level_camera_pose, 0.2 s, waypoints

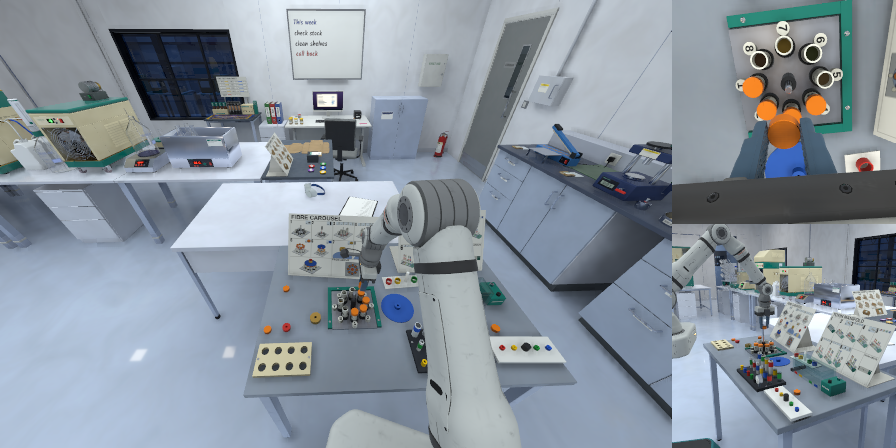R 100 684 535, -10 99 -1, -1 1 100, 28. Base. Camera 857, 0 60 80, 100 0 0
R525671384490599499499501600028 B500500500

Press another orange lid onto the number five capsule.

R520677394485599499498500600016
